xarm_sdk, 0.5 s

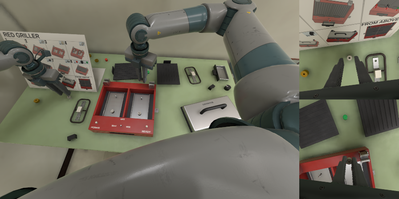R 497 -109 113, 1 0 -100, -69 -72 -1, 16. L 587 314 55, 0 0 -100, -39 -92 0, 33. Base. Camera 118 -20 589, 46 -16 -87, -32 -95 0
right.set_servo_cartesian([496.9, -108.6, 113.0, -179.6, -0.6, -44.0])
right.set_gripper_position(108)
left.set_servo_cartesian([587.4, 314.4, 54.6, 179.9, -0.1, -23.1])
left.set_gripper_position(218)
base.move(0.0, 0.0, 0.0)

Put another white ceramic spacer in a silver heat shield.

right.set_servo_cartesian([436.7, -77.7, 86.5, -180.0, -0.1, -44.0])
right.set_gripper_position(62)
left.set_servo_cartesian([587.4, 314.8, 54.7, 180.0, -0.2, -23.1])
base.move(0.1, 0.1, 0.0)
